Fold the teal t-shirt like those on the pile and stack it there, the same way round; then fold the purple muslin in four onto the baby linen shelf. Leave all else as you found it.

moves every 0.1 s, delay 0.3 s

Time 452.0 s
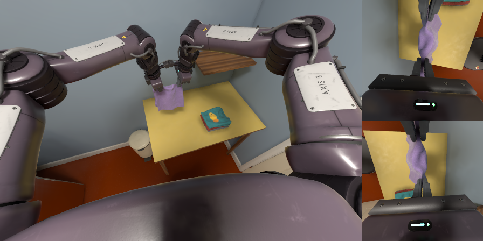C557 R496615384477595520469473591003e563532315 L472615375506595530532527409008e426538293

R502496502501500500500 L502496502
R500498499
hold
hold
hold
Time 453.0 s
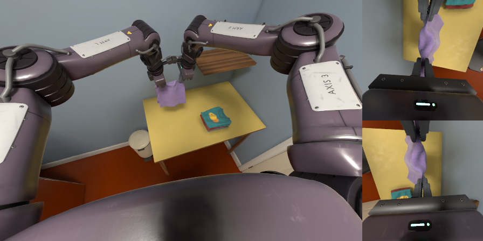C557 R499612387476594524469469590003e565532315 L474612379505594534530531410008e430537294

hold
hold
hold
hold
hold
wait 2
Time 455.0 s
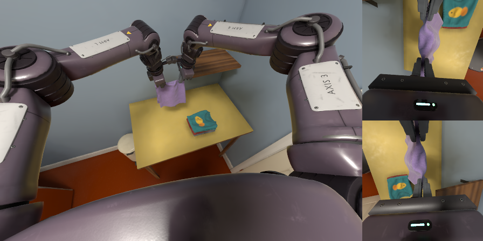C557 R498612387476594524469469590003e565532315 L474612379505594533530531410008e430537294

B509447496
B508452496
B508457497
B507463498
B505470498
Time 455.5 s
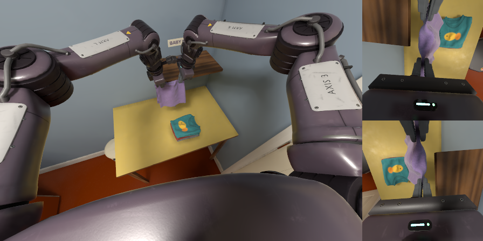C557 R498612387475594524470469590003e567532315 L474612379504594533530531410008e431537295

B503478498
B502486499
hold
hold
hold
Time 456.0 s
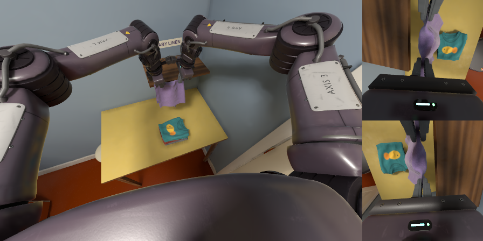C557 R497612387475594524469469590003e564531314 L473612379504594533530531410008e428537294

hold
hold
hold
hold
hold
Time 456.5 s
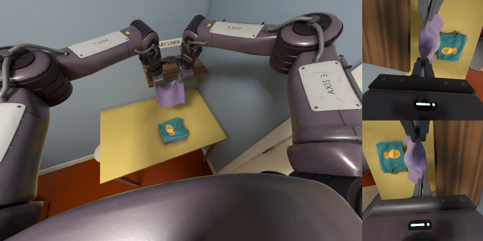C557 R498612387476594524469469590003e566532315 L474612379505594534530531410008e431537294

hold
hold
hold
hold
hold
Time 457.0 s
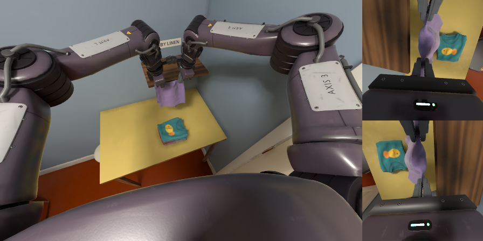C557 R498612387475594524469469590003e565532315 L474612379504594533530531410008e429537294

hold
hold
hold
hold
hold
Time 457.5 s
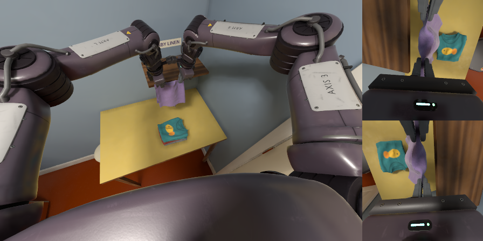C557 R498612387476594524469469590003e565532315 L474612379505594534530531410008e430537294

hold
R500499499 L499499499
R500499501 L498499499501500499500
R501500502500499500500 L497499500501499499500
R500500502 L496499500
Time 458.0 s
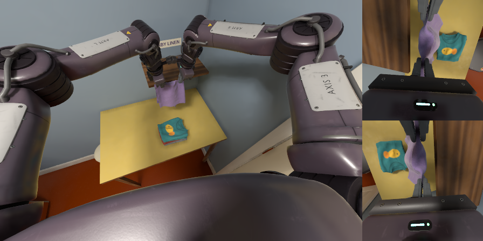C557 R498612387476594524469469590003e565532315 L474612379505594534530531410008e430537294

R500499502 L497500500
R501499501
R500499499500499500500 L499499498500499500500
hold
R500499498
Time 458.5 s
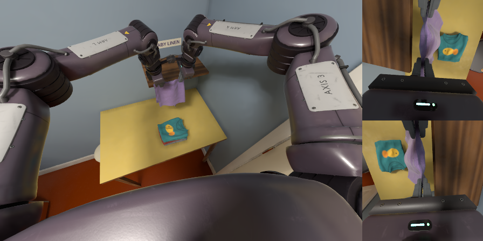C557 R499612390475594524469469590003e564532315 L473612380505594534531531410008e429537294

L499499498
hold
hold
hold
R501499498
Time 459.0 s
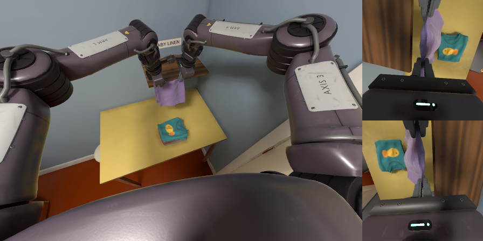C557 R499612390475594523468469590003e563532315 L473612381505594534532531411008e429537294

hold
R500499498
hold
hold
hold
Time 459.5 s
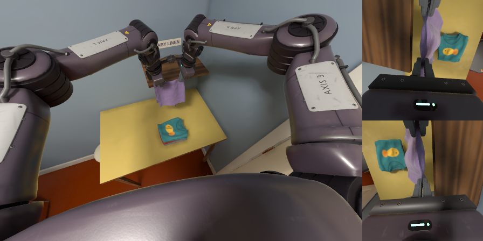C557 R499612390475594523468469590003e563532315 L473612380505594534532531411008e429537294

hold
hold
hold
hold
B504501500
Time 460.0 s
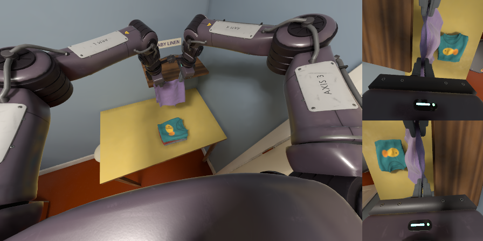C557 R499612390475594523468469590003e563532315 L473612381505594534532531411008e429537294

B510501500
B517502500
B523503500
B529505500
B533505500
B536505500
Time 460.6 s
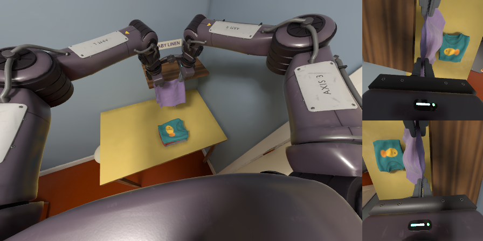C556 R499612391475594524468469589003e562532317 L472612381505594535532531411008e429538296

B538505501
B539506501
B538506500
B537506500
B535505500
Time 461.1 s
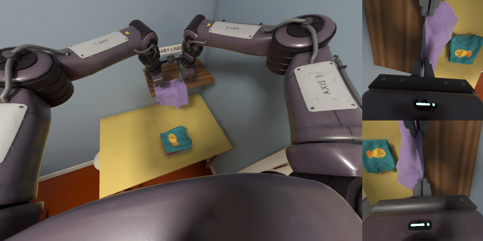C557 R499612390475594523468469590003e563532317 L473612381505594534532531411008e428537296

B532504500
B527504500
B521503500
B515502500
B509501500
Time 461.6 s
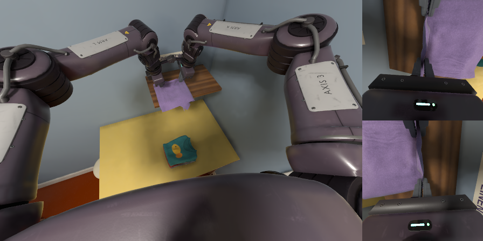C557 R499612389475594523468470590003e563532316 L473612380505594534532531411008e429537295

hold
hold
hold
hold
hold
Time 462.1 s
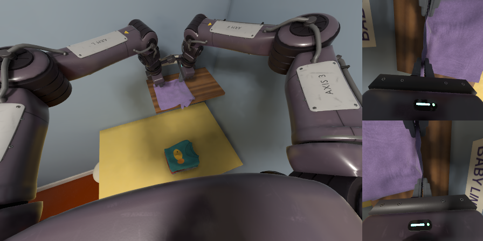C557 R499612389475594523468469590003e564532314 L473612380505594534532531411008e429537293

hold
hold
hold
hold
L500499497500500500510
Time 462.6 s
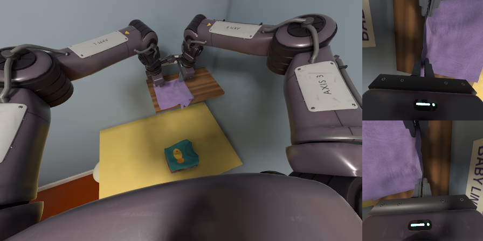C557 R499612390475594523468469590003e563532315 L473612381505594534532531411008e429537294

L499499498500500500504
hold
hold
hold
hold
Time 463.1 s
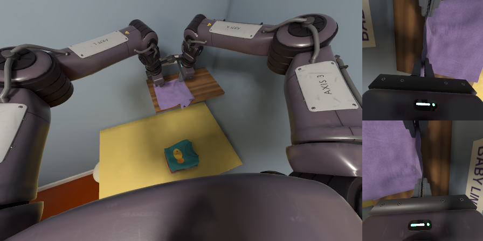C557 R499612390475594523468469590003e563532315 L473612381505594534532531410008e429537294

L500499497
hold
L500499498500500500513
hold
hold
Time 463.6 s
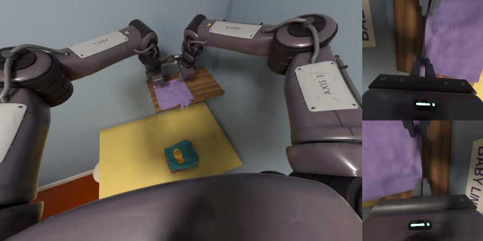C557 R499612390475594523468469590003e563532315 L473612381505594534532531410012e429537294

hold
hold
hold
L499499497501500500505
L498498497501500502500
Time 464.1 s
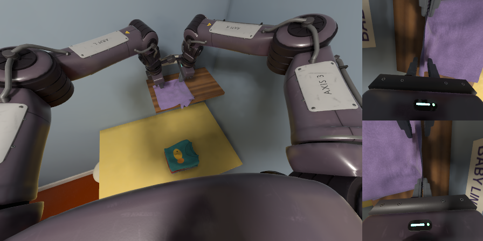C557 R499612390475594523468469590003e563532315 L473612381505594534532531410025e430537294

L498495497501499503500
L499489497501499504500
L498485496502499505500
L498482494502499506500
L498481493501499506500
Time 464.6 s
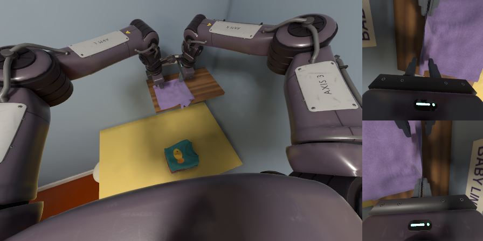C557 R499612390475594523468469590003e564532315 L472611380501594535532533411030e430536294

L498482493501499506500e512486498
L498486492502500505503e509485498
L499491492504501505500e503490498
L500496491505501504510
L501498489507503502500
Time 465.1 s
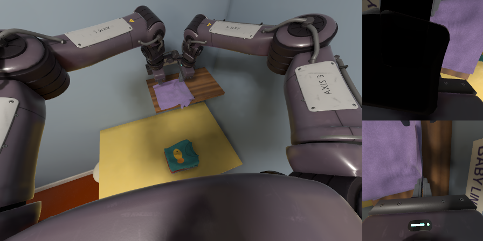C557 R499612390475594523468469590003e563532315 L472601378491592538529539413030e433528293

R499500498 L502499487508504502507
L503499484509504502500
L505498481509505501507
L507498479508505501500
L507499478508504501507
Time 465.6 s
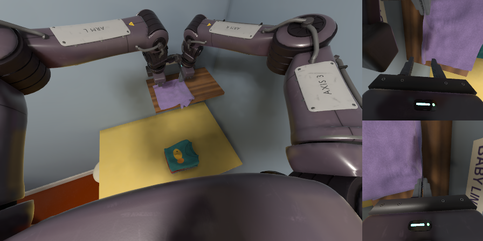C557 R499612390475594523468469590003e563532315 L473600373487586550522551417046e426525290

L507500478509504502500
L506499479509505502507
L506499479508505502500e496496497
L506500479508504502506e499496498
L507500480508504501500e500499499
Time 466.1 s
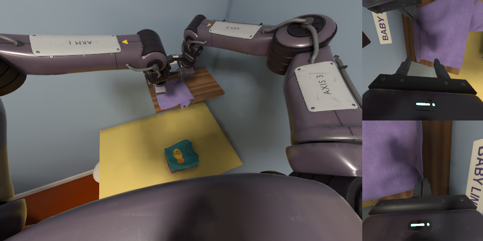C557 R499612390475594523468469590003e563532315 L477600362490576565513565425066e419524288

L507500482508504501500
L506500484509504501500
L507502485509505501500
L509505485508505500500
L511507486508504499500
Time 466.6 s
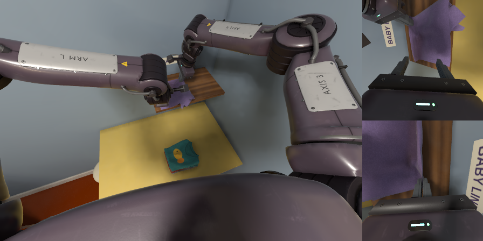C556 R499612390475594523468469590003e563532316 L480599353494566575506575435073e419522287

L512509486508504499500
L514511486508505500500
L515512487509504500500
L515512488509504500500e521513510
L515513489508504500500e521514509
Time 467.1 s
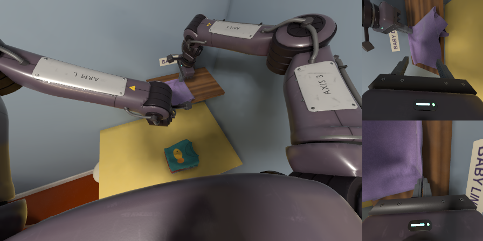C556 R499612390475594523468469590003e563532316 L486603345502551586501586449073e424526290

L515512491508504500500
L515512492509505499500
L514511493509505499500
L513509496508504500500
L512507498507503500500
